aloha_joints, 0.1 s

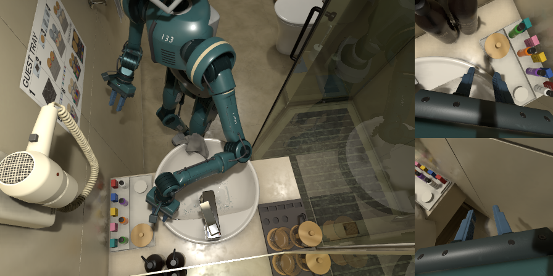R joints 13 13 -51 137 -10 -102 38, 368 -41 982, 66 14 -74, 20 -98 0, 35. L joints 17 50 -4 100 43 -90 27, 488 450 954, 37 11 -92, 31 -95 1, 36. Torso joints 465. Base. Camera 458 641 1912, -29 -30 -91, -76 64 3
[0.298, 0.880, -0.078, 1.744, 0.755, -1.562, 0.477, 0.33, 0.231, 0.220, -0.885, 2.387, -0.167, -1.788, 0.671, 0.32, 0.465, 0.000, 0.000, 0.000]

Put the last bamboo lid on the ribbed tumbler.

[0.526, 0.766, -0.228, 1.464, 0.664, -1.486, 0.406, 0.33, 0.231, 0.220, -0.884, 2.387, -0.165, -1.787, 0.671, 0.32, 0.465, 0.000, 0.000, 0.000]
